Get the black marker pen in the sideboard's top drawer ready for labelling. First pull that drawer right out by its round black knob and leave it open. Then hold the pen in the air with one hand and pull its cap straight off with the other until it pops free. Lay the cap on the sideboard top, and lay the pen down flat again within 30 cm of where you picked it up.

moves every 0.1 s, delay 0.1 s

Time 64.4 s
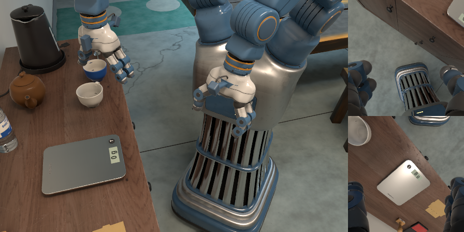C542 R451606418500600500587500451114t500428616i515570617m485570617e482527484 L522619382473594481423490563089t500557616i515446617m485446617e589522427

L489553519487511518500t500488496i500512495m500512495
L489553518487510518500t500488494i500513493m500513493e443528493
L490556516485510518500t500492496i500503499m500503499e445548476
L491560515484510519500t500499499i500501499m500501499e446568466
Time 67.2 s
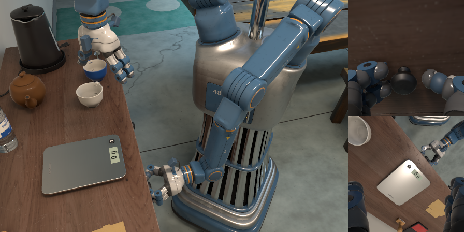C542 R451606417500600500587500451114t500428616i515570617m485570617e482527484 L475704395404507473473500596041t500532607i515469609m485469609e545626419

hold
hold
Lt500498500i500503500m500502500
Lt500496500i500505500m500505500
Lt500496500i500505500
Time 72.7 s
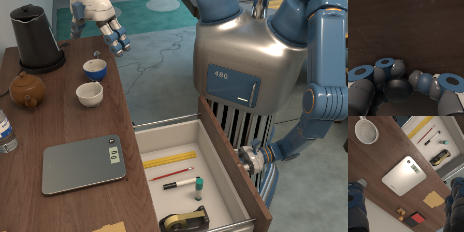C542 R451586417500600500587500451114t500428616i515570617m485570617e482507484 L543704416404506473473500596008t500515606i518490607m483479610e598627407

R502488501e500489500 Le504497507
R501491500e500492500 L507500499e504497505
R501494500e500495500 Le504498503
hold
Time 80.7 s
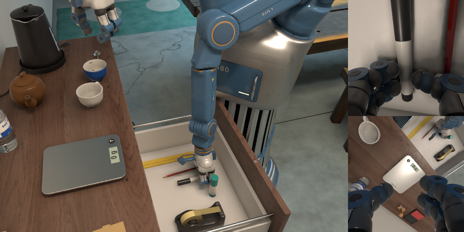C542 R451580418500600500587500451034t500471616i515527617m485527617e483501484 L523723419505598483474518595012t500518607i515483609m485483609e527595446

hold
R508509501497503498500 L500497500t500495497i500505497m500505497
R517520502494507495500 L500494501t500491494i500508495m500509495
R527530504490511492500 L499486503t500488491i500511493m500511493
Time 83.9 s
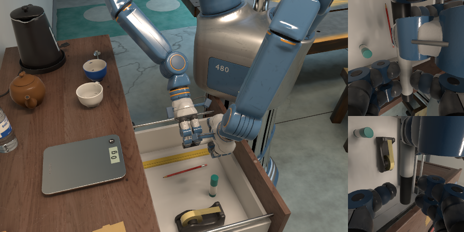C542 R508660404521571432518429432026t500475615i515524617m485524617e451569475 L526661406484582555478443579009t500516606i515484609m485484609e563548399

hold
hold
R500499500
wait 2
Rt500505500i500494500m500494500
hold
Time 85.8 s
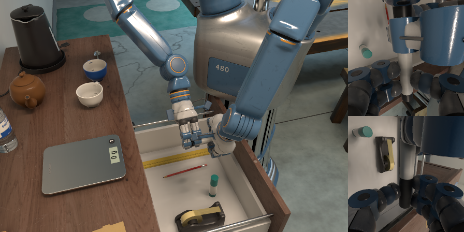C542 R508661403521571432518429432012t500482615i515516617m485516617e451569475 L526661406484582555478443579009t500516607i516484609m485484610e563548399

R488500497
R482500496
R480500495
R479500494
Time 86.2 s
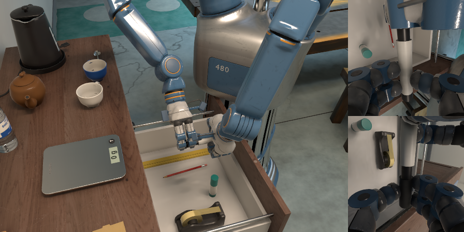C542 R502661402521571432518429432012t500482615i515516617m485516617e450568477 L526661406484582555478443579009t500516607i516484609m485484610e563548399

R480500495
R484500496
R490500497
R496499499
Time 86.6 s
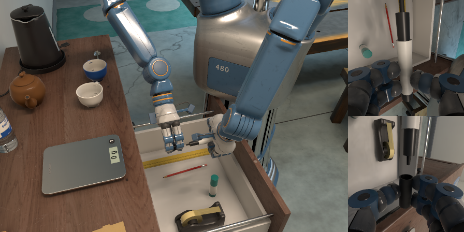C542 R494661399521571432518429432012t500482615i515516617m485516617e449567479 L526661406484582555478443579009t500516607i516484609m485484610e563548399

hold
hold
hold
R497494505505500501500 L499505504495500499500
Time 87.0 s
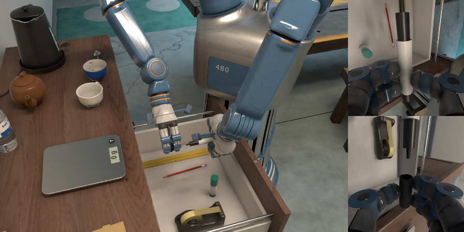C542 R493661399521571432518429432012t500482615i515516617m485516617e449567479 L526661406484582555478443579009t500516607i516484609m485484610e563548399

R492488511511500503500 L497512509490500497500
R485481517517499506500 L496520514485500495500
R479477522522499507500 L496525517481500494500
R468478524522500507500 L495526518479500494500
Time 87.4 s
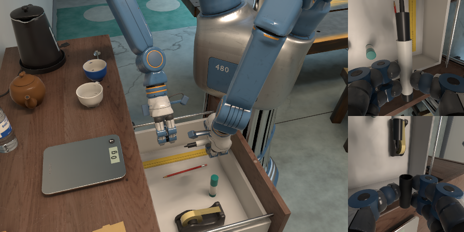C542 R489655405517583447523445420012t500482615i515516617m485516617e455550472 L525668410489591540475458587009t500516607i516484609m485484610e557547402

R459483525521501506500 L495527518479500494500
R452490525518501506500 L495527518478500494500
R448496524516500505500 L495527517478500494500
R447499525515500505500e518497485 L495530516480501495500
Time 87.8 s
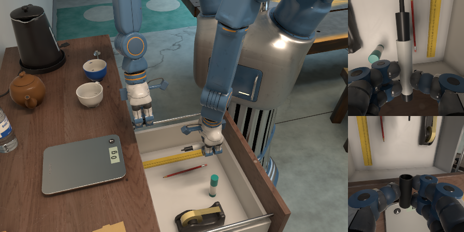C542 R471649416508596473526472408012t500482615i515516617m485516617e472527463 L523680418498600509473491596009t500516607i516484609m485484610e539549417

R448500526514500505500e514504484 L496533514482501495500
R450502524514500505500e508510485 L498534508486500496500
R455507522513499504500e502517486 L499533503491500498500
R469518515509500503500e497524488 L500532499
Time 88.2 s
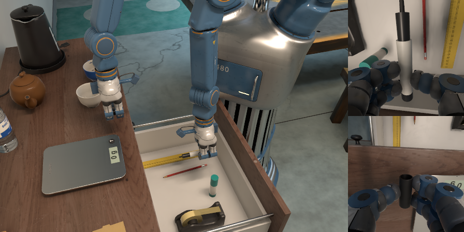C542 R448650426502600493527493404012t500482615i515516617m485516617e477528457 L521695423505599486473515595009t500516607i516484609m485484610e523563441

R484528508505500502500 L501530497499500500500
R494527503 L502529496
R499521501 L502528496
R501514501 L502523497
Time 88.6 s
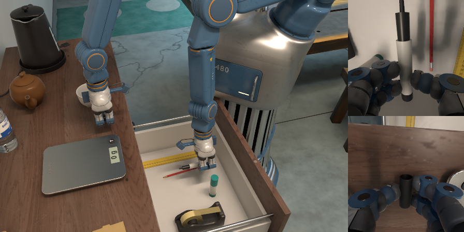C542 R442660429500600500528500404012t500482615i515516617m485516617e475539453 L522708421505599484473517595009t500516607i516484609m485484610e523577444

R501508500 L501516498
L500508498
R500501501 Li499511491m500511491
hold
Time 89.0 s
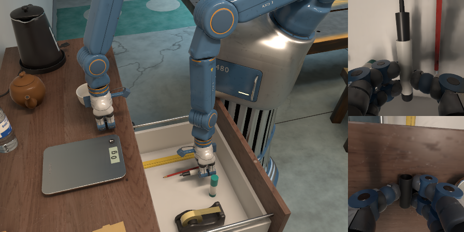C542 R442664429500600500528500404012t500482615i515516617m485516617e474542452 L522715420505599484473517595009t500516607i515484609m485484610e524585444

L501499501
R500499500
hold
hold
hold
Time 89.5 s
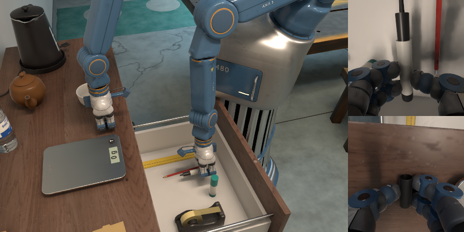C542 R442664429500600500528500404012t500482615i515516617m485516617e474542452 L522714420505599484474517595009t500516607i515484609m485484609e524585444

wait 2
Rt500509496i500492496m500492496
Rt500499500i500499500m500499500
Ri500501500m500501500
Rt500499500i500502500m500502500
Rt500499499i500502499m500502499
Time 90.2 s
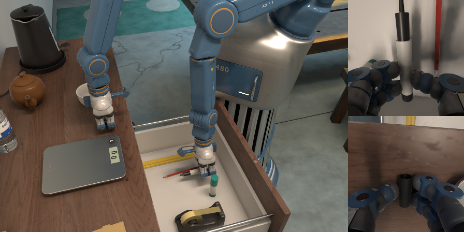C542 R442664429500600500528500404015t500479616i515517618m485518618e474542452 L522714420505599484474517595009t500516607i515484609m485484609e524585444

Rt500498499i500503499m500503499
Rt500493500i500508500m500508500
Rt500493500i500507500m500507500
Rt500496500
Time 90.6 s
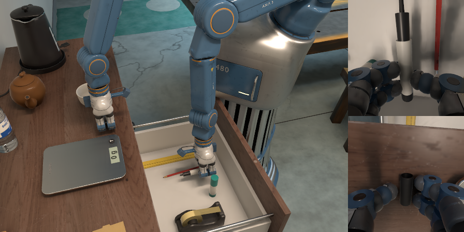C542 R442664429500600500528500404026t500474615i515523617m485523617e474542452 L522714420505599484474517595009t500516607i515484609m485484609e524585444

Rt500499500
R500496500 L500502500
R500491501 L500505499
R501481501 L501509498
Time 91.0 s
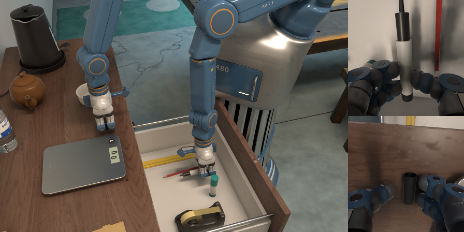C542 R442662429500600500528500404029t500473615i515525617m485526617e474542452 L522715420505599484474517595009t500516607i515484609m485484609e525585444

R502468501 L501513498
R504457500 L501514498
R505450501 L501512498
R505453502 L501508499
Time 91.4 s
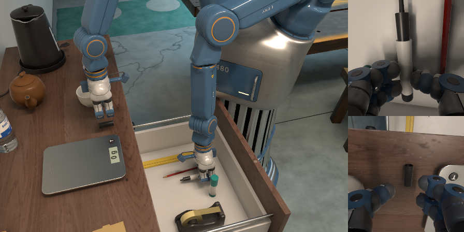C542 R443647429500600499528500404030t500473615i515526617m485526617e477531455 L522721419505599484474517595009t500516607i515484609m485484609e526591445

R504463502 L500505499
R502478501 L500503499
R501491500
hold
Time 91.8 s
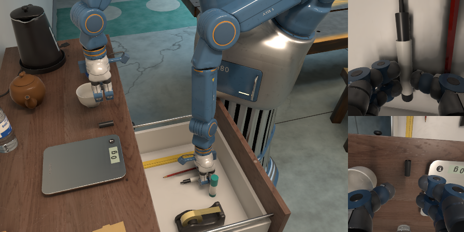C542 R444633430500600500528500404030t500473615i515526617m485526617e482519460 L523723418505599484473517595009t500516607i515484609m485484609e527594445

hold
hold
Lt500495497i500506496m500506496
Lt500499500i500501500m500501500
Lt500501500i500499500m500499500
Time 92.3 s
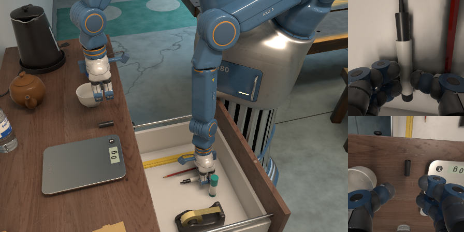C542 R444633430500600500528500404030t500473615i515526617m485526617e482519460 L523723419505599484474517595010t500517607i515484609m485484609e527594445

Lt500501500i500498500m500498500
Lt500502499i500498499m500498499
Lt500503499i500497499m500497499
Lt500507500i500494500m500494500
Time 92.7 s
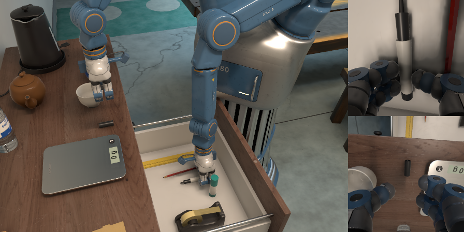C542 R444633430500600500528500404030t500473615i515526617m485526617e482519460 L523723419505599484474517595014t500519607i515482610m485482610e527594445

Lt500506501i500495500m500495500
Lt500504501
hold
L500497501
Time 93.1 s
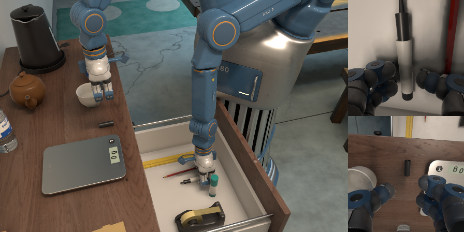C542 R444633430500600500528500404030t500473615i515526617m485526617e482519460 L523723419505599484474517595024t500524607i515477609m485477609e527594445

L500493502
L499484503
L498474504
L498465506
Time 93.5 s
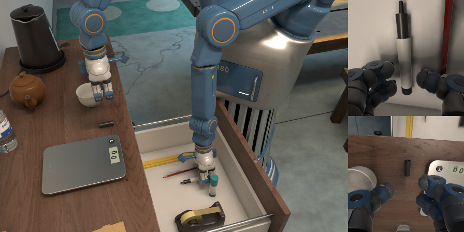C542 R444633430500600500528500404030t500473615i515526617m485526617e482519460 L522718419505599484474517595025t500525608i515477609m485477609e525587444

L499459507
L498455508
L497453508
L496452508
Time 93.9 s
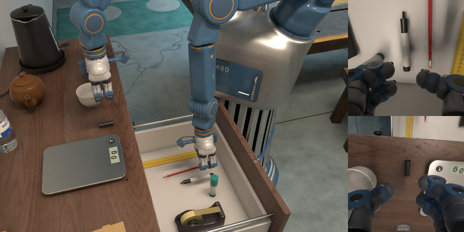C542 R444633430500600500528500404030t500473615i515526617m485526617e482519460 L521699423504599483474517595026t500525608i515477609m485477609e522567445

L495451508
L494449508
L494449508
L495455507
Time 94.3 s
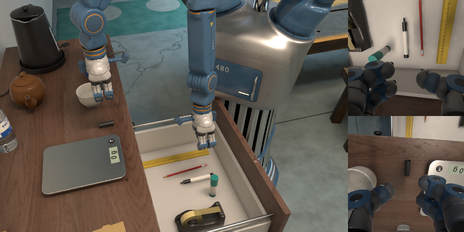C542 R444633430500600500528500404030t500473615i515526617m485526617e482519460 L519680426504599483474517595026t500525608i515477609m485477609e522551450

L496465505
L497478503
L498491501
hold
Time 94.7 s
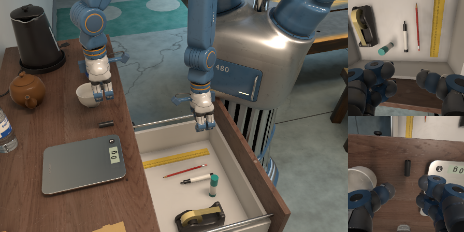C542 R444633430500600500528500404030t500473615i515526617m485526617e482519460 L517664428504599484474517595026t500525608i515477609m485477609e525537457

hold
hold
hold
hold
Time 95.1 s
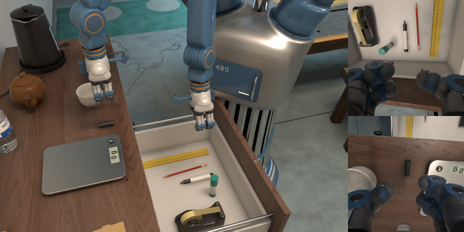C542 R444633430500600500528500404030t500473615i515526617m485526617e482519460 L517664428505599484473517595026t500525608i515477609m485477609e525537458

hold
hold
hold
hold
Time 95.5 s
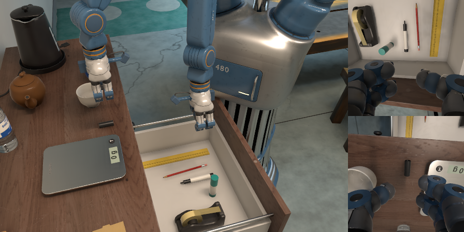C542 R444633430500600500528500404030t500473615i515526617m485526617e482519460 L517664428505599484474517595026t500525608i515477609m485477609e525537458

hold
hold
hold
hold
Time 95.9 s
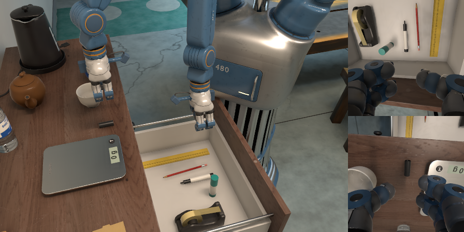C542 R444633430500600500528500404030t500473615i515526617m485526617e482519460 L517664428505599484474517595026t500525608i515477609m485477609e525537458

done
